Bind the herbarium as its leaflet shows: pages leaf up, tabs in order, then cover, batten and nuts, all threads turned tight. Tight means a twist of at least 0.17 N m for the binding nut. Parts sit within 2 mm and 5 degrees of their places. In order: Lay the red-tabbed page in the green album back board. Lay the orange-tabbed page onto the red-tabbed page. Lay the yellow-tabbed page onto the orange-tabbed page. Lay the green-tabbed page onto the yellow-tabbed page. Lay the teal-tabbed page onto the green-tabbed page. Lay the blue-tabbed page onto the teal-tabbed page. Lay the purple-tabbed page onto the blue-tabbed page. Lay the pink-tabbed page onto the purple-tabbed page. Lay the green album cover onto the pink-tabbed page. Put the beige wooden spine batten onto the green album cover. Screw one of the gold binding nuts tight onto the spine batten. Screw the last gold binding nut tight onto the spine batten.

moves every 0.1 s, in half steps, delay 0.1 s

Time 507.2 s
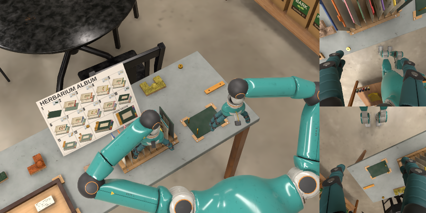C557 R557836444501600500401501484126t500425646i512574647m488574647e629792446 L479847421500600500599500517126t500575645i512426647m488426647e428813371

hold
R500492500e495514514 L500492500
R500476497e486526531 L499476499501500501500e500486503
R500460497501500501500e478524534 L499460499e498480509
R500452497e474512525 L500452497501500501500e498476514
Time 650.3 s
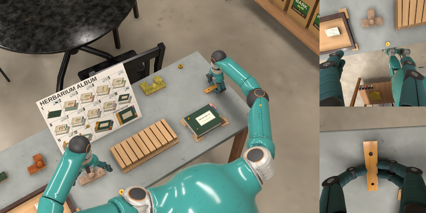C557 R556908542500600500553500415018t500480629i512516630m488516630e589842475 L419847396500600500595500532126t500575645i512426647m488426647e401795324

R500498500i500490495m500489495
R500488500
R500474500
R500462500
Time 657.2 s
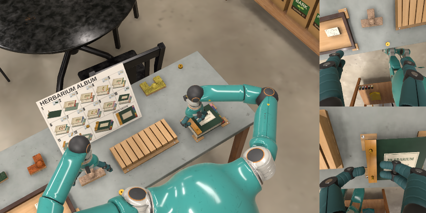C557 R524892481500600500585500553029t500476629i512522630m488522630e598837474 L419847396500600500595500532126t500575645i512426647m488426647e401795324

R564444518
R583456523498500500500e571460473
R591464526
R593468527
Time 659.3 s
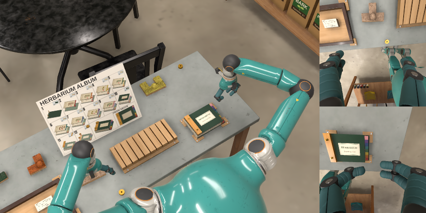C557 R560870503500600500579500562030t500476629i512523630m488523630e628819470 L423847391500600500591500542126t500575645i512426647m488426647e411795318

B513467555
B513467556
B513468555
B512469551
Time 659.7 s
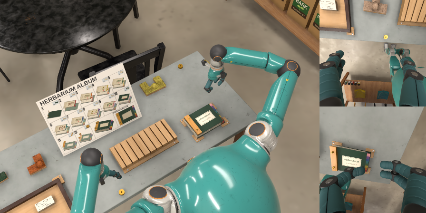C557 R547870517500600500567500574030t500476629i512523630m488523630e620819495 L431847383500600500583500556126t500575645i512426647m488426647e431795309

B511472546
B510477540
B507482532
B505487522
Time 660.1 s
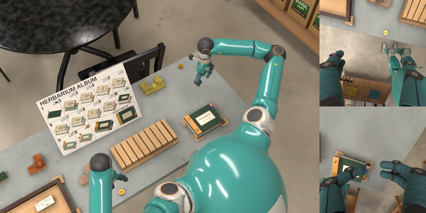C557 R535870527500600500556500583030t500476629i512523630m488523630e609819516 L438847379500600500574500567126t500575645i512426647m488426647e450795305

B502493511
hold
hold
hold
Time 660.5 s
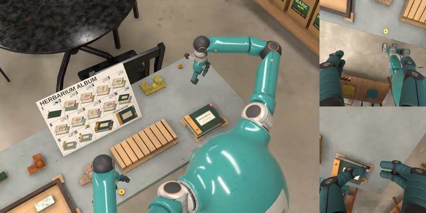C557 R532870528500600500554500584030t500476629i512523630m488523630e606819522 L440847378500600500572500569126t500575645i512426647m488426647e455795304

hold
hold
hold
hold
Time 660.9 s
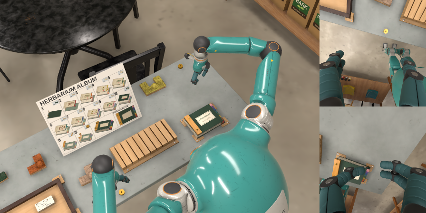C557 R532870528500600500554500584030t500476629i512523630m488523630e606819522 L440847377500600500572500569126t500575645i512426647m488426647e455795304

E497500
E481503
E452506
E422510
E403513
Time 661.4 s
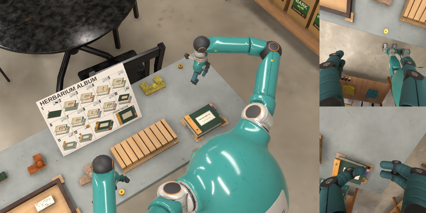C557 R532870528500600500554500584030t500476629i512523630m488523630e606819522 L440847377500600500572500569126t500575645i512426647m488426647e455795304

E405513
E427510
hold
hold
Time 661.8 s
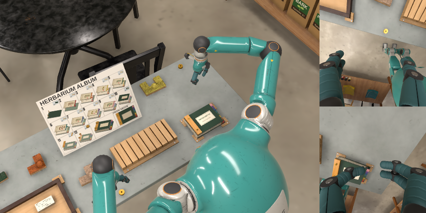C557 R532870528500600500554500584030t500476629i512523630m488523630e606819522 L440847377500600500572500569126t500575645i512426647m488426647e455795304

hold
hold
hold
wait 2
L502512508500484500500t500492500i500508500m500508500
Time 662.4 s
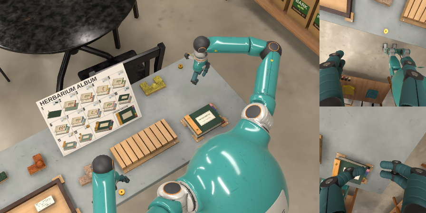C557 R532870528500600500554500584030t500476629i512523630m488523630e606819522 L440847377500600500572500569126t500575645i512426647m488426647e455795304

L501528520500466500500t500488500i500512500m500512500
L502544532500446502500t500489500i500511500m500511500
L503556542500430502500t500491500i500511500m500511500
L503566548502418502500t500493500i500511500m500511500
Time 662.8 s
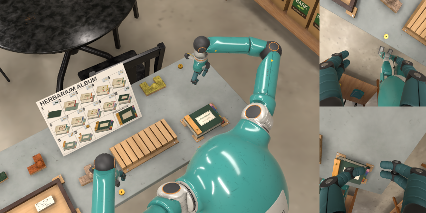C557 R532870528500600500554500584030t500476629i512523630m488523630e606819522 L440855383500600500547501588108t500563646i512438647m488438647e451795307

L503572550502410502500t500494500i500511500m500511500
L505572552502406502500t500494500i500511500m500511500
L505574554502406502500t500494500i500511497m500511497
L503576550502412502500t500493500i500511493m500511493e440566556
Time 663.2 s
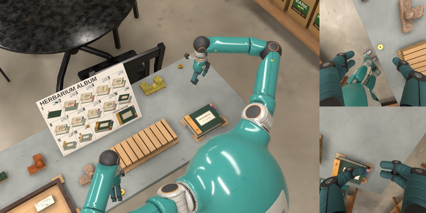C557 R532870528500600500554500584030t500476629i512523630m488523630e606819522 L441871394500600499480501598086t500555646i512452647m488452647e435804318

L503580544502420500500t500492500i500512487m500512487e455560551
L502578530502448500500t500491497i500512487m500512487e470552536
L501574512502476500500t500491494i500511491m500511491e483548517
L500556502502490502500t500491491i500503496m500503496e494532508
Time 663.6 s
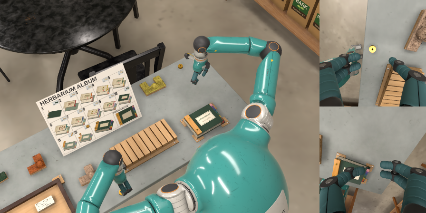C557 R532870528500600500554500584030t500476629i512523630m488523630e606819522 L442888403501600500437501578060t500545645i512468633m488468633e424818330

L500536500t500489487i500502498m500502498e496516506
L502516500t500489489i500502499m500502499
Lt500491493
Lt500498502i500503499m500503499
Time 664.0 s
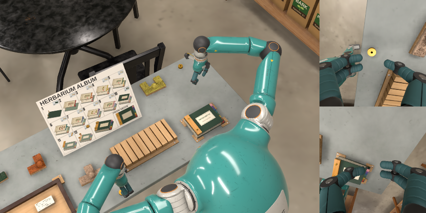C557 R532870528500600500554500584030t500476629i512523630m488523630e606819522 L442895403500600500435500576042t500531631i512472630m488472630e423823331

L500500500t500497503i500508498m500508498
Lt500503500i500501500m500501500
Lt500500497
Lt500499497
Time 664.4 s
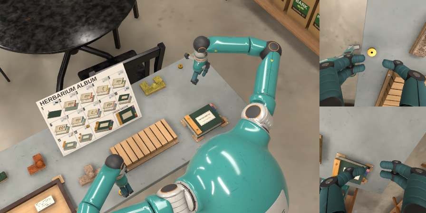C557 R532870528500600500554500584030t500476629i512523630m488523630e606819522 L442895403500600500435500576036t500530632i512476630m488476630e423823331

Li500498501m500498501
L500502500t500498500
L498512498
L498524496t500499500
L496534494
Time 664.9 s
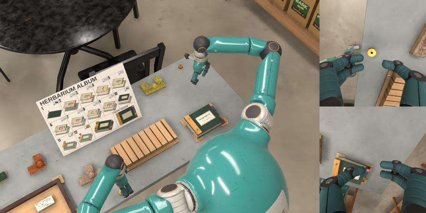C557 R532870528500600500554500584030t500476629i512523630m488523630e606819522 L442896403500600500435500576037t500528630i512474631m488474631e423823331

L497538492500500498500
L498536494
L498528498
L498522500
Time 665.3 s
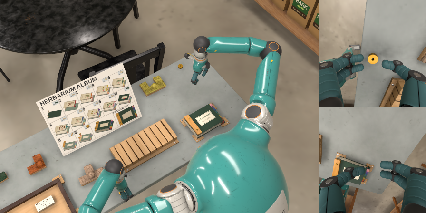C557 R532870528500600500554500584030t500476629i512523630m488523630e606819522 L441904401501600500435501576036t500527630i512474631m488474631e423826330

L500518500
hold
L500502500
hold
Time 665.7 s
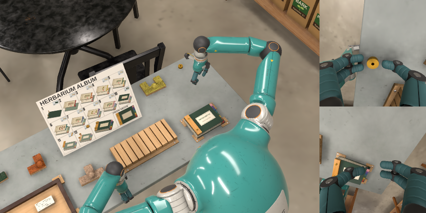C557 R532870528500600500554500584030t500476629i512523630m488523630e606819522 L441908401501600500435500576036t500527630i512474631m488474631e423829331

Lt500495500i500505500m500505500
hold
Li500505500m500505500
Lt500497500i500505500m500505500
Li500505500m500505500
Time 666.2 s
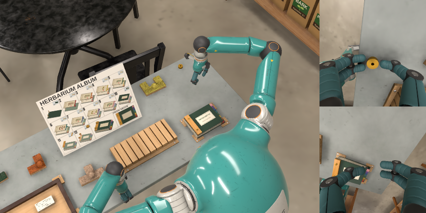C557 R532870528500600500554500584030t500476629i512523630m488523630e606819522 L441908401501600500435500576028t500523630i512478631m488478631e423829331

Lt500498500i500505500m500505500
Lt500497500i500505500m500505500
Lt500496500i500505500m500505500
Lt500501500i500505500m500500499
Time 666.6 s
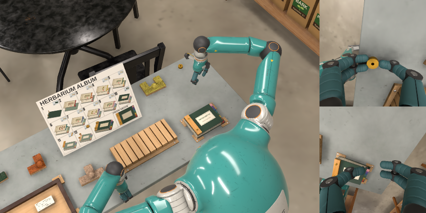C557 R532870528500600500554500584030t500476629i512523630m488523630e606819522 L441908401501600500435500576020t500521630i512484631m488483631e423829331

Li500505500m500500499
Lt500498498i500501499m500502499
Lt500493497i500502498m500505498
hold
